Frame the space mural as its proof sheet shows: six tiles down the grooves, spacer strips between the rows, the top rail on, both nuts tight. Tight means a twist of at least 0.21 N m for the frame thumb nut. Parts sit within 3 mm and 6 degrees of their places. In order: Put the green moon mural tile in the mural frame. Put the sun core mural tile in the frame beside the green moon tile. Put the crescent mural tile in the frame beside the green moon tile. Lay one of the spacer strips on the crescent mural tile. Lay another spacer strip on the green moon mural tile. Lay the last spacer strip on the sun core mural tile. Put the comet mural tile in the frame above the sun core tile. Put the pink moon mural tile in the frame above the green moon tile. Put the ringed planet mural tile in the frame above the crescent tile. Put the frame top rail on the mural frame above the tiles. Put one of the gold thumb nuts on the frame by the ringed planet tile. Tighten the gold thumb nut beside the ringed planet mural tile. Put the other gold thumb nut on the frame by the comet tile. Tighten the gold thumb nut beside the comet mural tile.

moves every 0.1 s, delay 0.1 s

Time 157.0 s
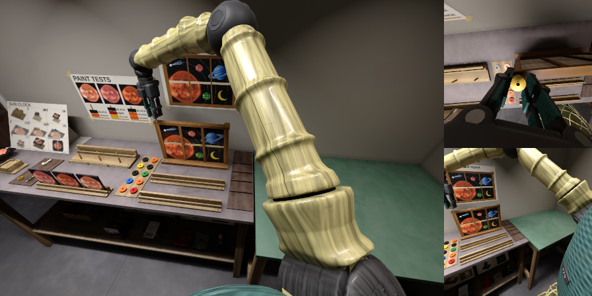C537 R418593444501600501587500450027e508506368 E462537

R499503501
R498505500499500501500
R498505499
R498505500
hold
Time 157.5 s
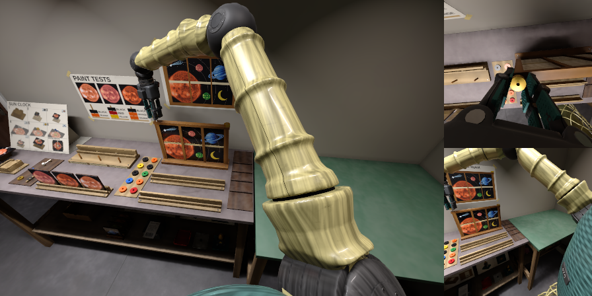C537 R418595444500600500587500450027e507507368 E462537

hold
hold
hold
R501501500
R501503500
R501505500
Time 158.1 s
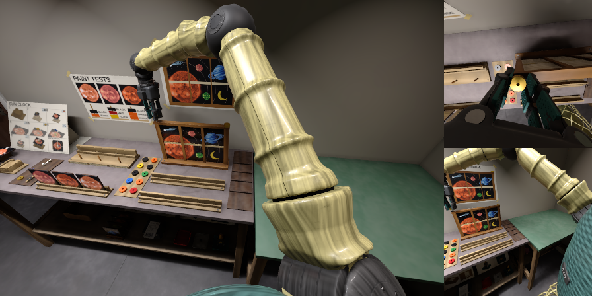C537 R418596444500600500587500450027e507508369 E462537

R500505500500501499500
R500507499
R500509499500504500500
R500510499500521500500e497500499
R500510499499540500500
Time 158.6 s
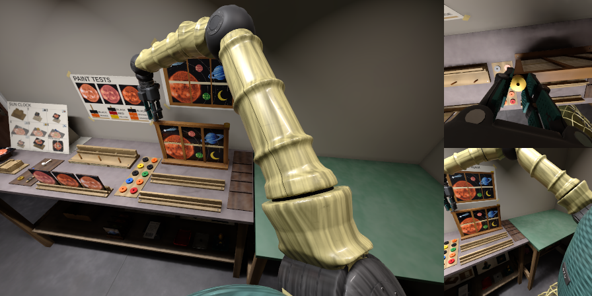C537 R418598444500600500583500444026e506508369 E462537

R500502500500548500500
R500501500500550499500
R500501500500551499500
R500501499500551499500
R500501499500550499500
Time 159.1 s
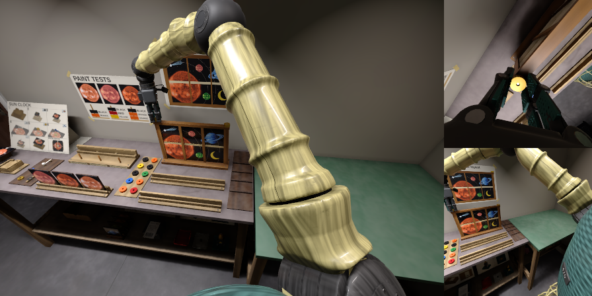C537 R418599444500600500515500401026e500504363 E462537

R500501499500550499500
R500502499500550499500
R500502498500550500500
R499502498500550500500
R499502498500550499500
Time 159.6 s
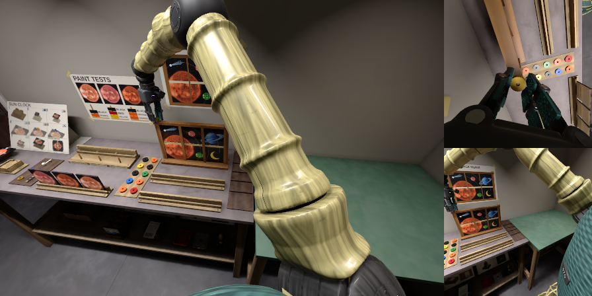C537 R418599444499600500422500438026e487500354 E462537

R499502498500550499500
R499502498499550500500
R499502498499550500500
R499502498500550499500
R498502498500550499500
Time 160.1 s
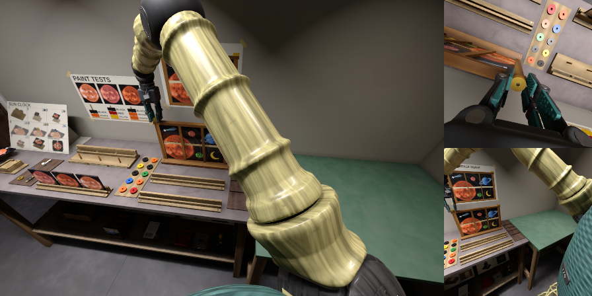C537 R418599444500600500402500519026e478500348 E462537

R498502498500551500500
R498502499500551500500
R498502499500550500500
R498502499500550500500
R498502499500546500500
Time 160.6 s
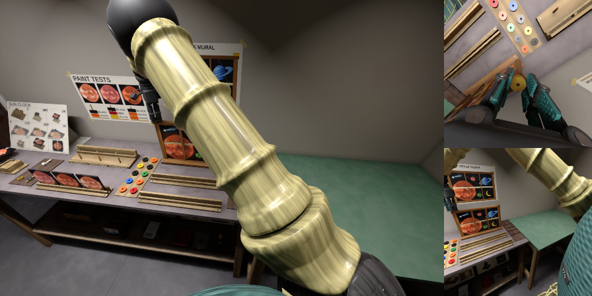C537 R418599444500600500468500595026e465504339 E462537

R498502499500529500500
hold
hold
hold
R498502499500500500513
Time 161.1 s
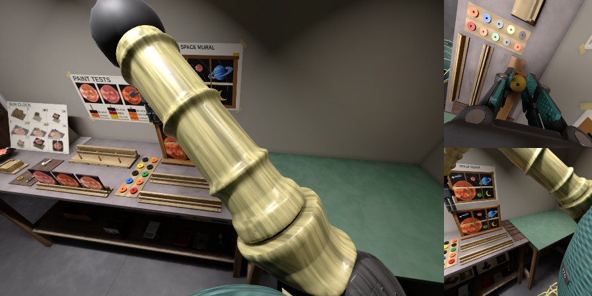C537 R418599444500600500503500600026e462506338 E462537

R499502499500496500500
R499502499499476500500
R500499500499456500500
R501498500500448500500
R501499500500446501500
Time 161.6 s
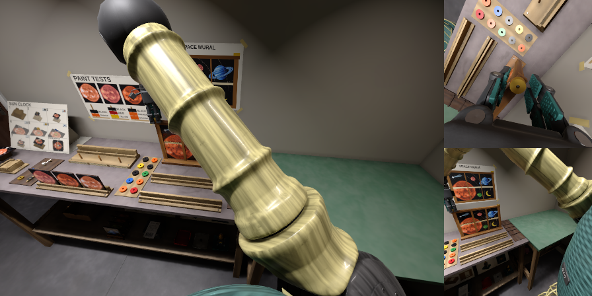C537 R418600444501600500459500591040e468503341 E462537

R500499499500446501500
R500499500500446500500
R500499500500446500500
R500499500500446500500
R500499499500446500500
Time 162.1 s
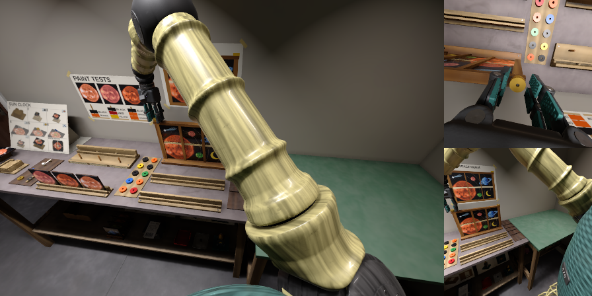C537 R418600444500600500401500512040e480500349 E462537

R500499499500446500500
R499500500500446500500
R500500500499446500500
R500500500499447500500
R500499500500447500500
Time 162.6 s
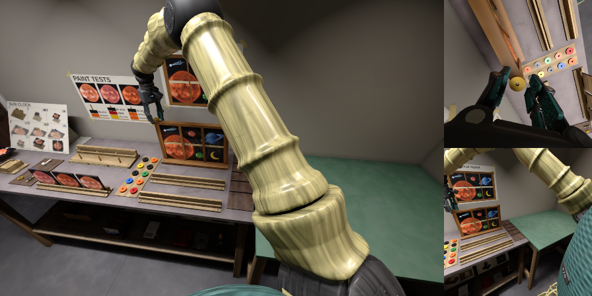C537 R418599444500600500439500421040e491502357 E462537

R500499500500446500500
R500500499500446500500
R500500500500447500500e522509517
R500500500500446500500
R500500500499446500500
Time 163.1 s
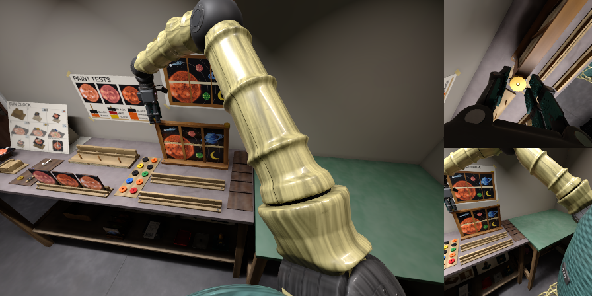C537 R418599444501600500537500407040e503506366 E462537

R499499499499446500500
R499499499500446500500
R500500500500447500500
R500500500500446500500
R500500500499446500500
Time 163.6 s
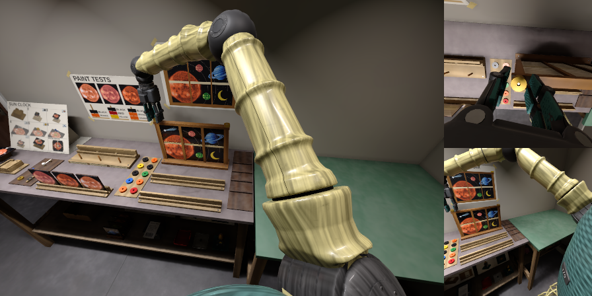C537 R418599444501600500599499484040e510512372 E462537

R500500499499446500500
R500500499500450500500
R499499499500470500500e508510507
R500499499500490500500
hold
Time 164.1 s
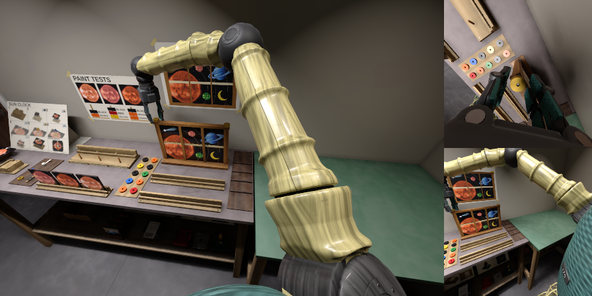C537 R418599444501600500581500559040e515517376 E462537

R499499500500500500481
hold
hold
R500500499
R500500499500504501500
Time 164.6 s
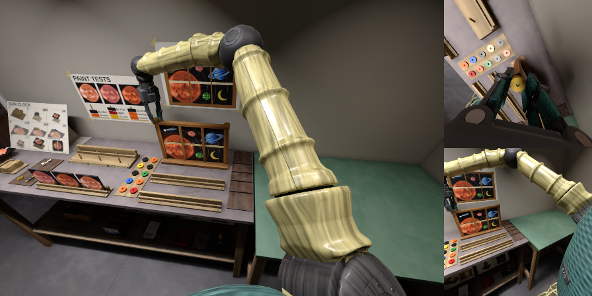C537 R418599444501600500581499559027e514517376 E462537

R500500499500523501492
R500500499500543500500
R499500499500552500500
R499500499500554500500
R499500499500554500500
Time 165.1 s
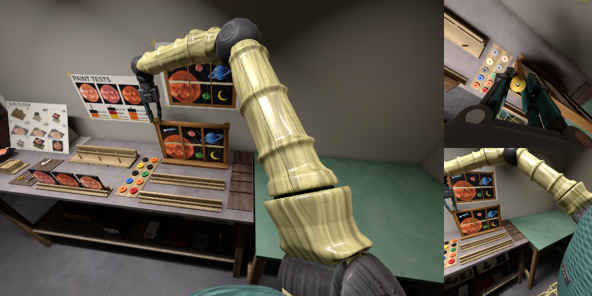C537 R418599444500600500600500508027e512513373 E462537

R499500499500554500500
R499500499500554500500
R499500499500554500500
R499500499500554499500
R499500499500553499500
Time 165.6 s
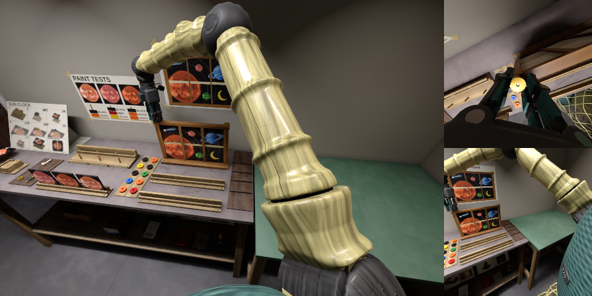C537 R418599444499600500558500418027e504506367 E462537

R499500499501554500500e484491487
R499500499501555500500
R499500500500554500500
R499500500500554500500
R499500500500553499500
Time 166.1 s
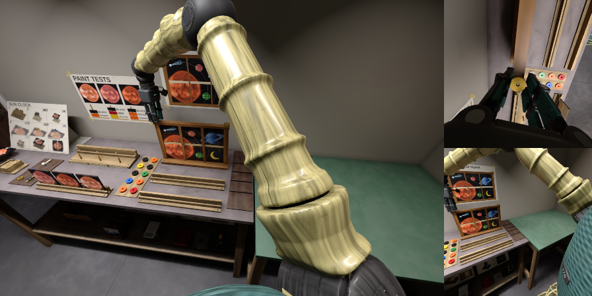C537 R418599444500600500451500413027e492501357 E462537

R499500500500554499500
R499500500500554500500
R499501500501554500500
R500501500501554499500
R500501500500554499500
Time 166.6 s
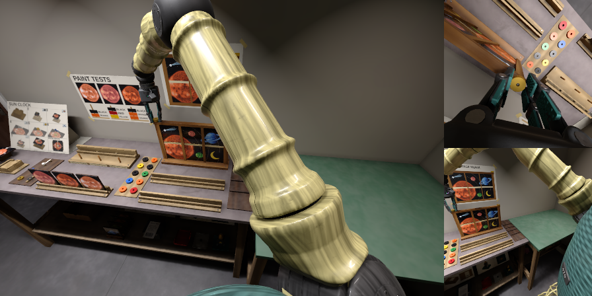C537 R418599444500600500401500487027e482500351 E462537

R500501500500554499500
R500501500500554499500
R500501500500554499500
R501501500500554499500
R501501499500554499500
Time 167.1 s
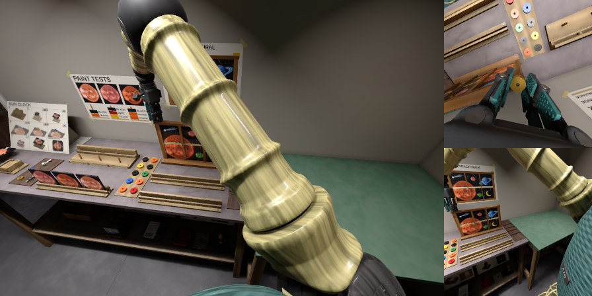C537 R418599444499600500446500584027e468503341 E462537

R501501499500551499500
R501501499500531499500
R501501499500510499500
hold
hold
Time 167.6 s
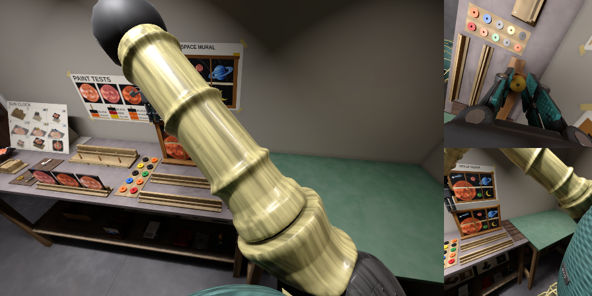C537 R418599444500600500503500600027e463505338 E462537

R500501499500500499513
R499501499500496500500
R499500499500476500500
R500499500500456500500
R501499500500447500500
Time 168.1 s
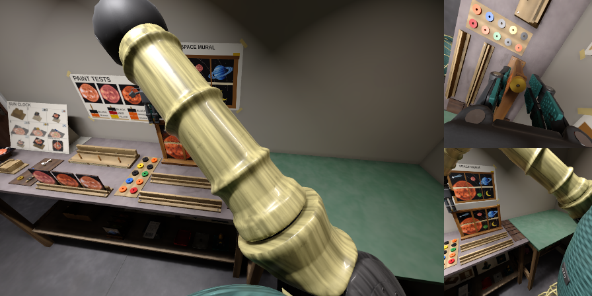C537 R417599444500600500479500598040e466504340 E462537

R501499500500446500500
R500499500500446500500
R499500500500446500500
R500500500500446500500
R500500500500446500500
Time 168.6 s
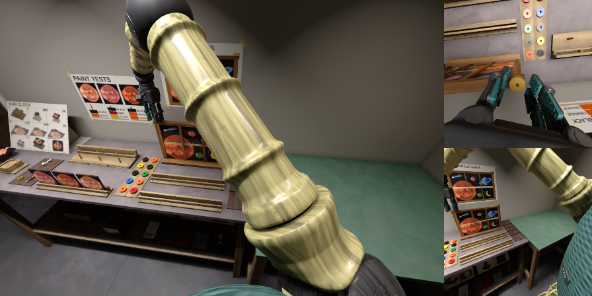C537 R417599444500600500409500542040e475501346 E462537

R500499499500446500500
R500499499500446500500
R500499500499446500500
R500500500499446500500
R500500500500447500500
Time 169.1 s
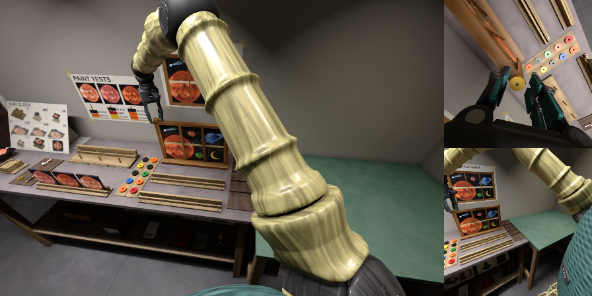C537 R418599444500600500418500443040e487501354 E462537

R500500500500447500500
R500499499500446500500
R500500499500447500500
R500500500500447500500
R500500500500446500500
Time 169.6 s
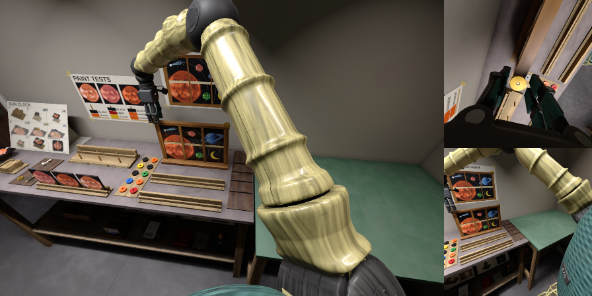C537 R418599444501600500517500401040e500504364 E462537

R500500500500446500500e520512516
R500500499499446500500
R500500500499446500500
R499500500500446500500
R499499499500446500500
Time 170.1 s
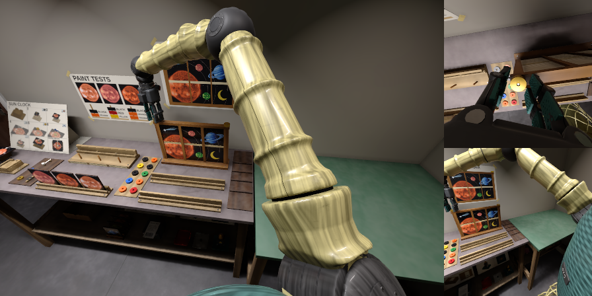C537 R418599444500600500589500454040e507510370 E462537

R500499499500446500500
R500500500500446500500
R500500500499450500500
R500500499499469500500
R500500499500489500500
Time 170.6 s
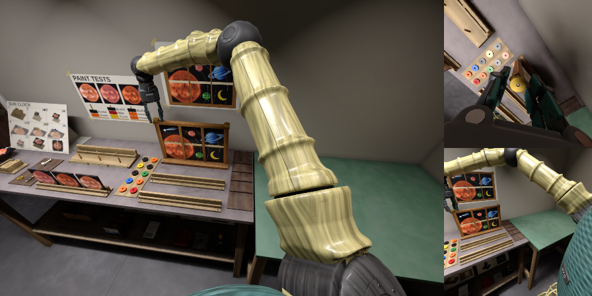C537 R417599444500600500586500551040e513515375 E462537

hold
R500499499500500500481
R500500500
hold
hold
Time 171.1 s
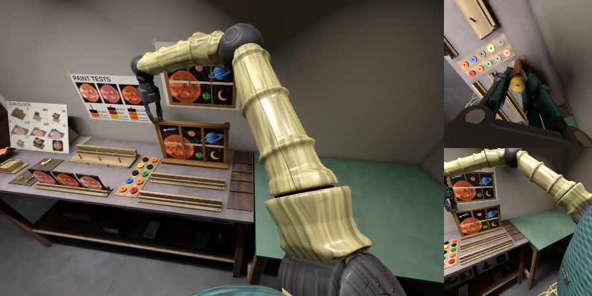C537 R418599444500600500580500560027e514516376 E462537

R499500500500504500500
R499500500500523500493e497496497
R499500499500544500500
R499500499500553500504
R499500499501554500500
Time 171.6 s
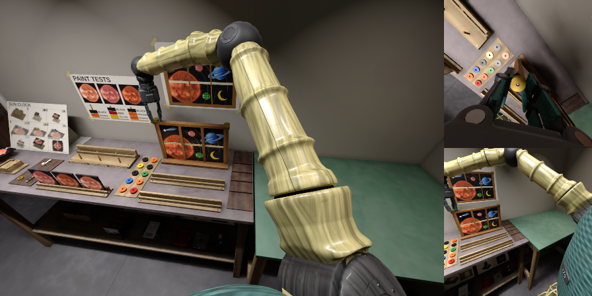C537 R418599444500600500598500518027e511513373 E462537

R499500499501554500500e489489490
R499500499500554500500
R499500499500554500500
R499500499500554500500
R498500499501554500500
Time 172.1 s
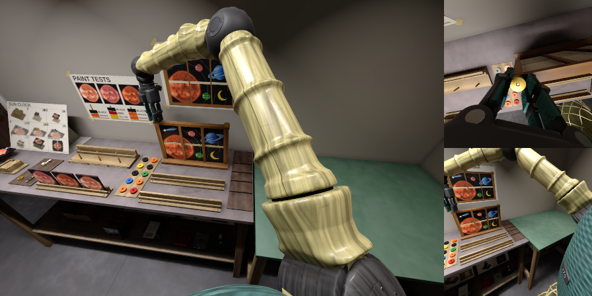C537 R418599444500600500574500432027e506508368 E462537

R498500499501554500500
R498500499500554500500
R498500500500554500500
R498500500500554500500
R498500500500554500500
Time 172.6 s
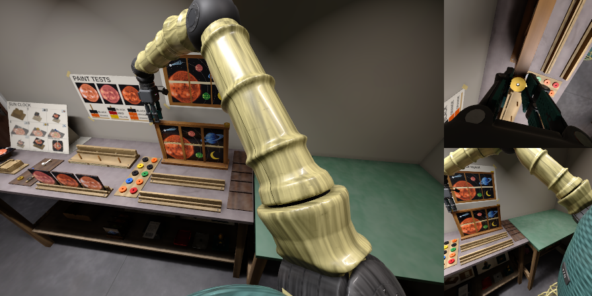C537 R418599444500600500479500402027e496503361 E462537

R498500500500554499500
R498500499500554499500
R498501499501555500500
R498501499501554500500
R499501499500554499500
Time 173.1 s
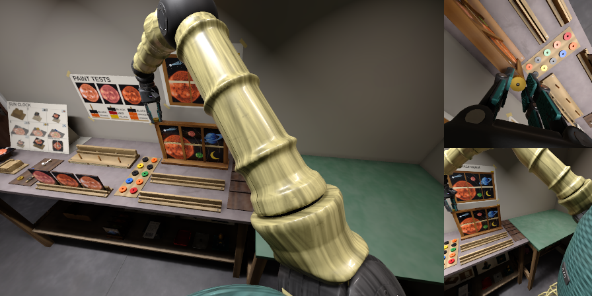C537 R418599444500600500403500478026e482500350 E462537

R499501499500554499500
R499501499500554500500e480503487
R499501499500554500500
R499501499500554499500
R499501499500554499500
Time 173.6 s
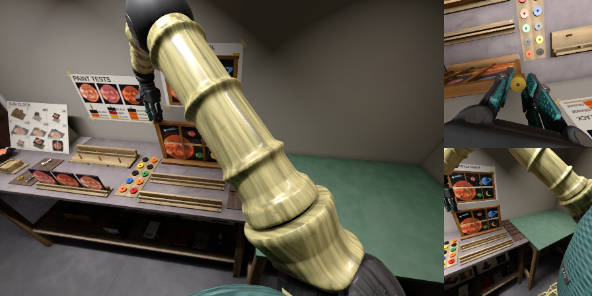C537 R418599444500600500430500572026e470502343 E462537

R498501499500554499500
R499501499500550500500
R499501499500531500500
hold
R499500499500501500500
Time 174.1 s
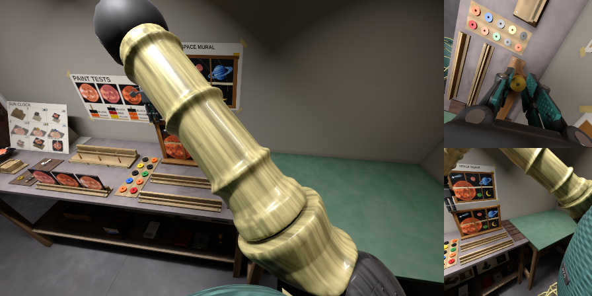C537 R418599444500600500502500600026e463505338 E462537

hold
R499500499500500500513
hold
hold
hold
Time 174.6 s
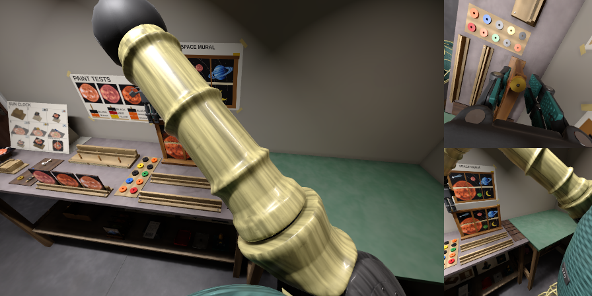C537 R418599444500600500503500600040e463505338 E462537

R500500500500496500500
R500500500500477500500
R500500500500456500500
R501500500500447500500
R501499500500446500500
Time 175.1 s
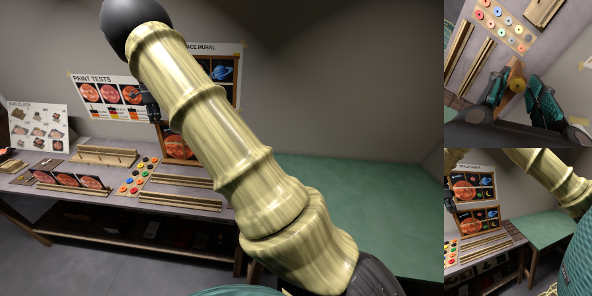C537 R418600444500600500459500591040e469503342 E462537

R500499499500446500500
R499499499500446500500
R499500500500446500500
R500500500500446500500
R501499500500447500500
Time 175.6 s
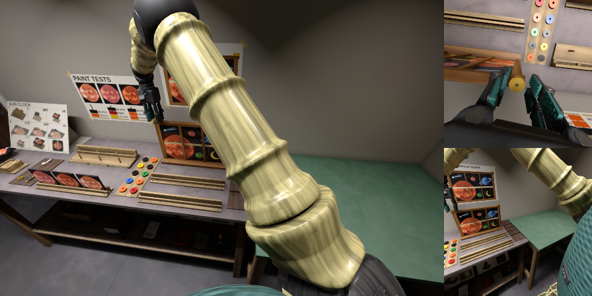C537 R417600444500600500402500522040e478501348 E462537

R500499499499446500500
R500499499499446500500
R500500500500446500500
R500500500500446500500
R500500500500446500500
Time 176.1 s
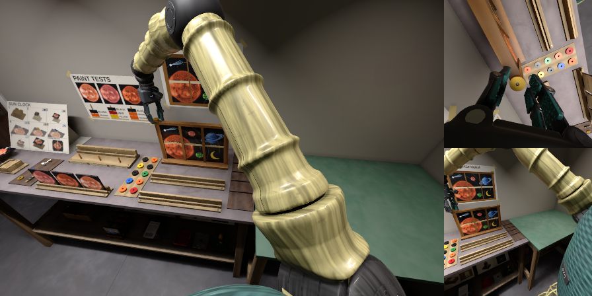C537 R418600444501600500439500421040e492502357 E462537

R500500500500446500500
R500500500499446500500
R500500499499446500500
R500500500500446500500
R499499500500446501500
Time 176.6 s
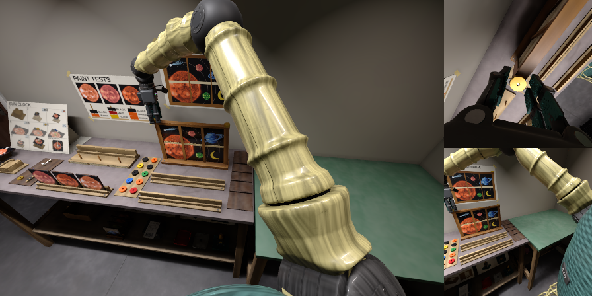C537 R418600444501600500537500407040e502506365 E462537

R500499499500447500500e519511515
R501500500500446500500
R500501500499446500500
R499500499499446500500
R499499499500447500500
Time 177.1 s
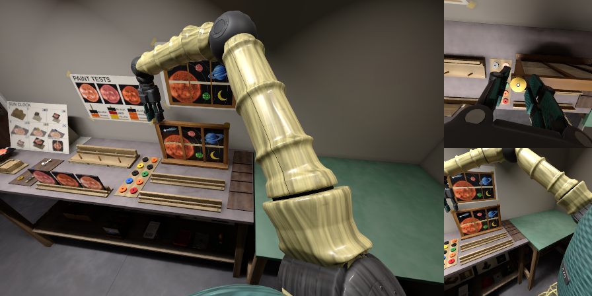C537 R418600444500600500597500474040e509511371 E462537

R500499499500446500500
R500500500500449500500
R500501500500469500500
R500500500500490500500
hold
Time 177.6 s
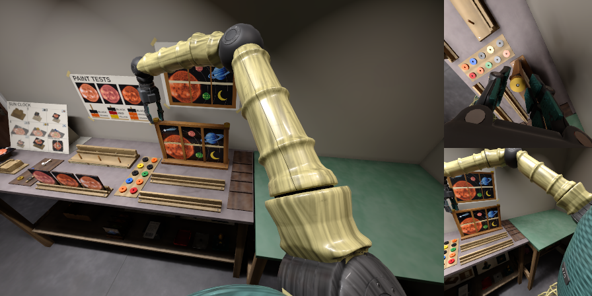C537 R418600444500600500581500559040e514516376 E462537

R500499499500500500481
R500500499
hold
hold
R500500500500504500500
